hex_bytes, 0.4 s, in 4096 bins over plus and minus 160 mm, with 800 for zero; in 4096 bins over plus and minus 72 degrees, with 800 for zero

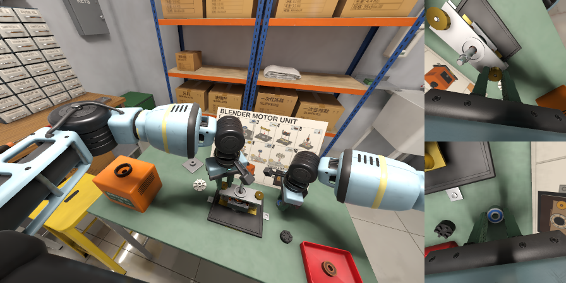R 264 523 264, 0 100 0, 30 1 96, 31. L 39 412 270, -1 100 -1, -95 -1 -30, 25. Base. Head 12 40. Camera 1344, 0 64 77, 100 0 0

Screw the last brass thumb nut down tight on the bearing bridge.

800800800800800800FFF8018008007FD7F4D38DFE800800800800800
